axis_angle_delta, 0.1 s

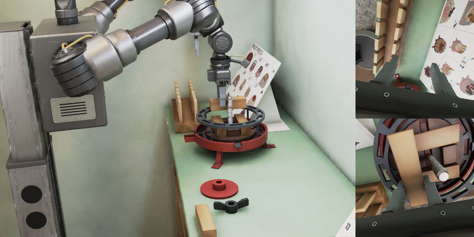R 527 78 168, 0 0 -100, -8 -100 0, 33. L 552 402 272, 0 0 -100, 100 -8 0, 60. Base. Camera 141 -1444 676, 14 93 -34, 98 -17 -6

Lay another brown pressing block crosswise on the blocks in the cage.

right position: 0.0 -0.3 -1.3; gripper: 2.4
left position: 0.0 0.0 0.0
base: 0.0 0.0 0.0
